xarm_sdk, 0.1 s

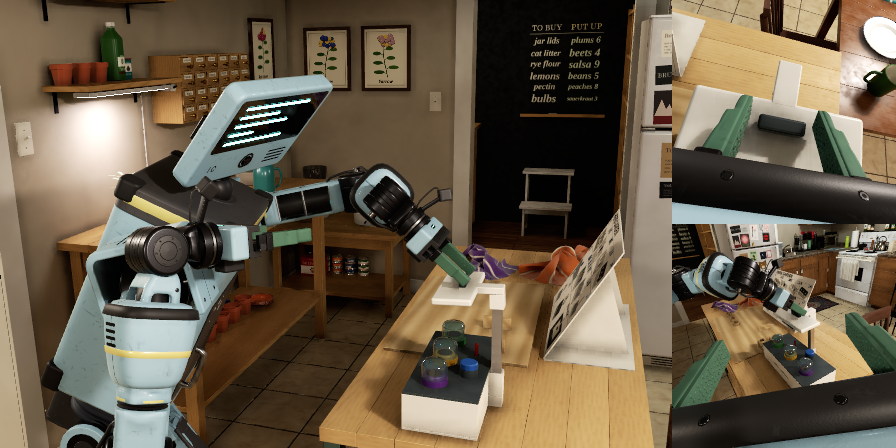R 294 -316 416, 72 69 -7, 69 -71 15, 110. L 608 -60 269, 73 -20 -66, -25 -97 1, 58. Base. Camera 475 -1387 703, -8 97 -24, 100 8 -2
right.set_servo_cartesian([294.0, -315.6, 415.7, 114.0, -80.5, 110.2])
right.set_gripper_position(850)
left.set_servo_cartesian([607.6, -59.8, 268.7, 179.4, -48.9, -14.2])
left.set_gripper_position(451)
base.move(0.0, 0.0, 0.0)

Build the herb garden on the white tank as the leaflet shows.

right.set_servo_cartesian([294.0, -315.7, 415.7, 113.8, -80.5, 110.3])
left.set_servo_cartesian([595.4, -56.4, 302.7, 179.3, -48.9, -14.2])
base.move(0.1, 0.1, 0.0)
